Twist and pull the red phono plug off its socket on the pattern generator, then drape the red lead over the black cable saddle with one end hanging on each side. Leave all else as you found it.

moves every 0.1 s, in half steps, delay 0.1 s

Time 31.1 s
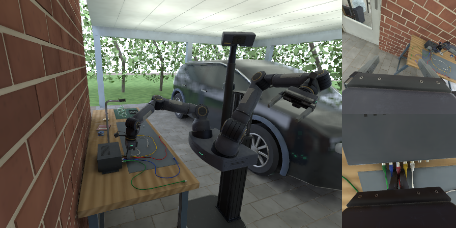C517 R436649498485598491464503593005e477573571 L614549423422556471450474583110e635524514

R502498500504500502500
R502498498483500493500
R500498504496500498500
R500498506515500507500
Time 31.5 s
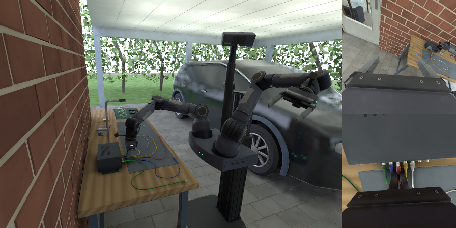C517 R436649498485599492464502593005e477573571 L614549423422556470450474583110e635524514

R502498500504500504500
R504498498483500493500
R502498500481500492500
hold
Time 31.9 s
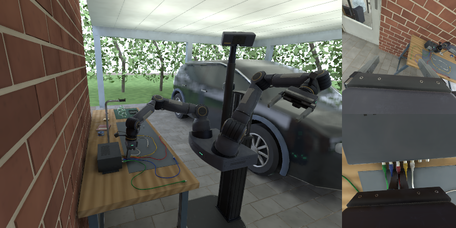C517 R436649498486598488464506593005e477573573 L614549423422556471450474583110e635524514

R500498502498500500500
hold
hold
R504498502502500502500
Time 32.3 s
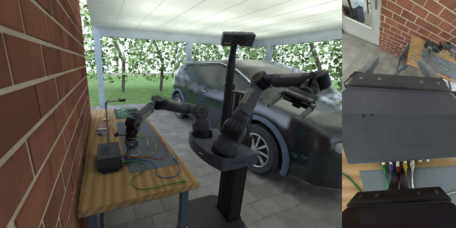C517 R436649498487598487464507593005e477573574 L615549423422556471450474583110e635524514

R506498503506500503500
R510498505508500503500
R512498505506500503500
R513498507506500502500
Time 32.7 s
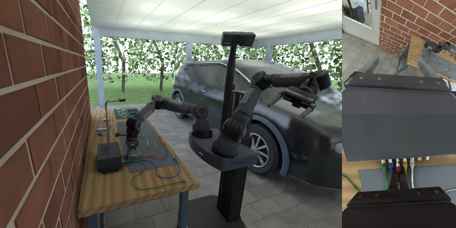C517 R437649498485598491464503593005e477572573 L614549423423556471450474583110e635524514

R513498509504500502500
R515494507
R513488507
R510488505
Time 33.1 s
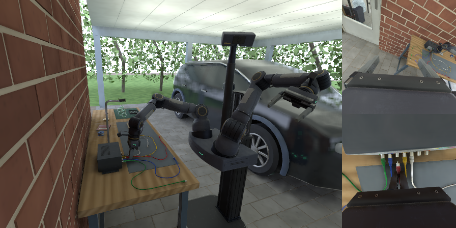C517 R440648499483598494464500593005e477570573 L614549423422556471450474583110e635524514

R506490503500500502500
R508486503498500504500
R512478503497500508500
R516472505495500510500
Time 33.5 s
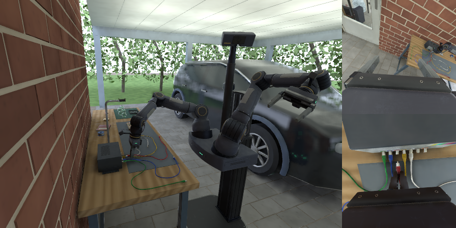C517 R442645500480598493464500593005e478566575 L614549423422556471450474583110e635524514

R519468507495500510500
R523460508495500512500
R527454508493500515500
R531446510493500519500
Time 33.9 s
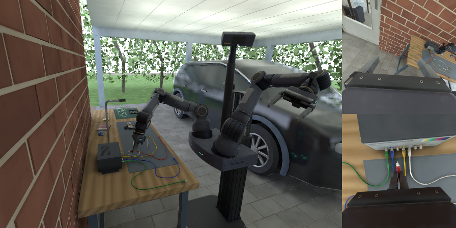C517 R445638501472596489464500593005e480560579 L614549423422556471450474583110e635524514

R535440511493500519500e525450530
R541432513492500519500
R545428516492500519500
R550422518492500521500
